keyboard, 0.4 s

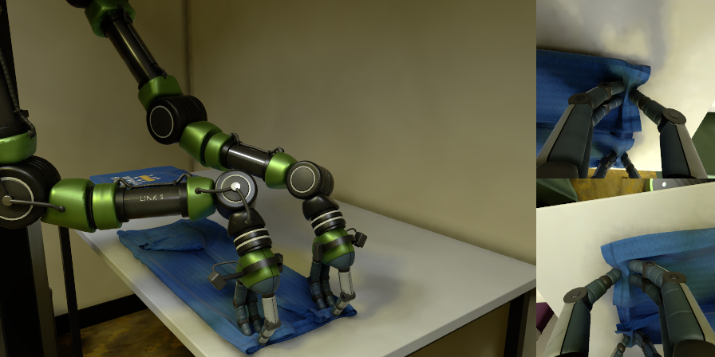R -21 454 744, -2 100 3, -55 -3 83, 9, tips 0 -14 146, 12 13 147, -12 12 147. L 115 453 833, -1 100 1, 55 1 -83, 6, tips 0 13 146, 12 -10 147, -12 -11 148. Base. Camera 475, 0 24 97, 100 1 0

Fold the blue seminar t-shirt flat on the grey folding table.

R> x9 thumb 0 -2 0 index 0 -5 0 middle 0 -7 0 L> x6 thumb 0 4 -1 index 0 4 0 middle 0 2 0
